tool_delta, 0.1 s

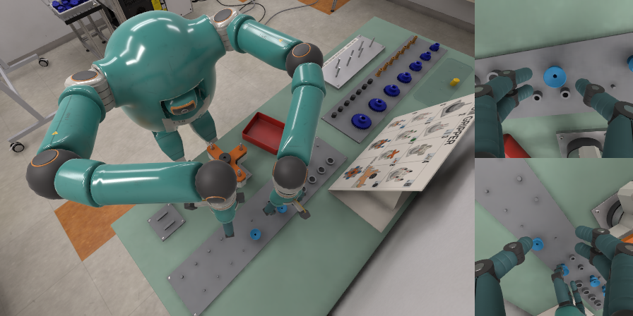R -56 608 182, 0 100 5, -15 -5 99, 51, tips 0 -35 145, 12 33 146, -12 34 147. L 101 697 232, 5 100 3, -86 6 -51, 52, tips 0 35 145, 12 -34 147, -12 -33 146. Base. Camera 756, -4 87 50, 100 5 0

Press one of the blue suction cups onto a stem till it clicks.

R503454505500501486501t500500500i500500500m500500500 L500500500500500500501t500500500i500499500m500500500 B500500500
